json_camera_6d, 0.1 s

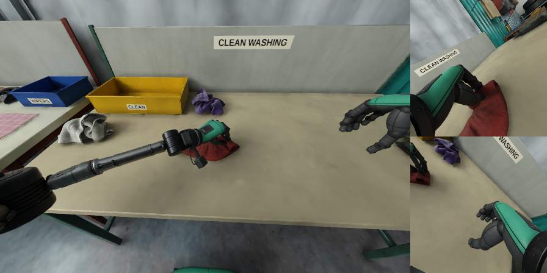R 378 1 336, 0 73 68, -5 -68 73, 59, tips 15 10 124, 21 84 126, 4 84 126, -12 85 122, -28 87 109. L 83 12 539, 52 33 78, -63 77 10, 5, tips 15 -33 125, 22 -52 126, 4 -53 127, -13 -48 122, -27 -49 109. Base. Head 3 32. Camera 1234, -1 -73 -68
{"right": {"position": [0.378, 0.001, 0.336], "rotation": [-0.999, 0.033, -0.035, -0.048, -0.678, 0.733], "gripper": 0.059, "thumb": [0.015, 0.010, 0.124], "index": [0.021, 0.084, 0.126], "middle": [0.004, 0.084, 0.126], "ring": [-0.012, 0.085, 0.122], "little": [-0.028, 0.087, 0.109]}, "left": {"position": [0.083, 0.012, 0.539], "rotation": [0.568, 0.548, -0.614, -0.634, 0.767, 0.098], "gripper": 0.005, "thumb": [0.015, -0.033, 0.125], "index": [0.022, -0.052, 0.126], "middle": [0.004, -0.053, 0.127], "ring": [-0.013, -0.048, 0.122], "little": [-0.027, -0.049, 0.109]}, "base": [0.000, 0.000, 0.000], "head": [0.050, 0.550]}

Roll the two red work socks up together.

{"right": {"position": [0.378, 0.001, 0.336], "rotation": [-0.999, 0.033, -0.035, -0.048, -0.678, 0.733], "gripper": 0.059, "thumb": [0.015, 0.010, 0.124], "index": [0.021, 0.084, 0.126], "middle": [0.004, 0.084, 0.126], "ring": [-0.012, 0.085, 0.122], "little": [-0.028, 0.087, 0.109]}, "left": {"position": [0.074, 0.014, 0.531], "rotation": [0.568, 0.548, -0.614, -0.673, 0.739, 0.036], "gripper": 0.017, "thumb": [0.015, -0.026, 0.124], "index": [0.021, -0.067, 0.127], "middle": [0.004, -0.067, 0.126], "ring": [-0.014, -0.069, 0.123], "little": [-0.029, -0.068, 0.111]}, "base": [0.000, 0.000, 0.000], "head": [0.050, 0.550]}
